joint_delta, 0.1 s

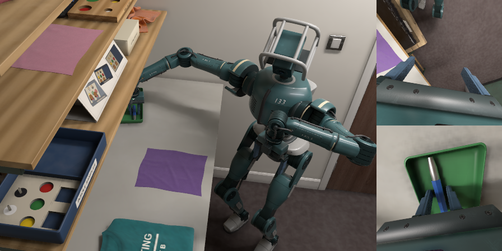R joints 96 79 -115 63 -80 74 -73, 401 -635 876, 1 -1 -100, 83 -56 1, 33. L joints 124 53 -99 117 117 -98 64, 363 205 1115, 0 0 -100, 0 100 0, 110. Torso joints 388. Base. Camera 1305 724 2166, -53 -55 -65, -74 68 3

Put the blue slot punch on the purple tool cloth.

R500500500500500500500476 B500500500
